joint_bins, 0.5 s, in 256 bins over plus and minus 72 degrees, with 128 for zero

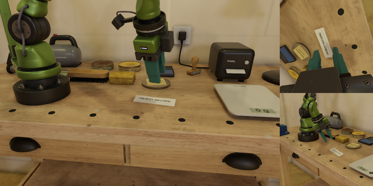R joints 43 24 -32 110 21 73 -55, 211 -327 114, 35 18 -92, -82 -42 -39, 30. Camera -128 -688 275, 56 72 -40, 79 -62 -1

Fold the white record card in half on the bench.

114 117 122 128 106 127 150 254
